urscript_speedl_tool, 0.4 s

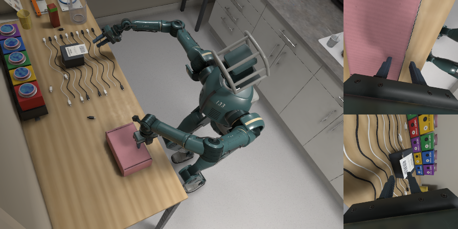R -228 1308 1287, -78 51 -36, -46 -86 -20, 34. L 83 1326 661, -1 100 -1, 88 2 48, 48. Base. Camera 1415, 14 83 53, 99 -17 0

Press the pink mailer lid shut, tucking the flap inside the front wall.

speedl(in_tool([0.000, 0.000, 0.000, 0.00, 0.00, 0.00]), a=5) # right
rq_move(175) # right
speedl(in_tool([0.000, -0.001, 0.015, -0.17, -0.01, 0.02]), a=5) # left
rq_move(144) # left
set_base([0.000, 0.000, 0.000])
